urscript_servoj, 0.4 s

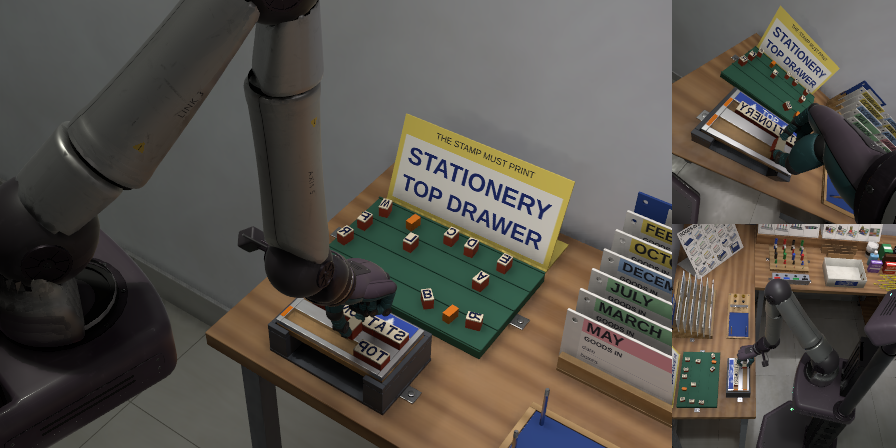R joints 20 48 -6 132 -41 -40 5, 403 -73 94, 0 0 -100, 97 23 0, 7, tips 15 32 124, 15 63 125, 6 44 64, -10 42 57, -21 40 52. Torso joints 817. Base. Camera -167 -778 1087, 46 59 -67, 77 -63 -3
servoj([0.3527, 0.8304, -0.0964, 2.3089, -0.7163, -0.6911, 0.0856])
rq_move(236)
set_thumb([0.015, 0.032, 0.124])
set_index([0.015, 0.063, 0.125])
set_middle([0.006, 0.044, 0.064])
set_ring([-0.010, 0.042, 0.057])
set_little([-0.021, 0.040, 0.052])
set_torso([0.817])
set_base([0.000, 0.000, 0.0000])

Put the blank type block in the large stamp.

servoj([0.3641, 0.8517, -0.0981, 2.3010, -0.7324, -0.6961, 0.0806])
rq_move(255)
set_thumb([0.017, 0.048, 0.119])
set_index([0.017, 0.048, 0.121])
set_middle([0.006, 0.045, 0.063])
set_ring([-0.010, 0.043, 0.056])
set_little([-0.021, 0.041, 0.051])
set_torso([0.818])
set_base([0.000, 0.000, -0.0001])
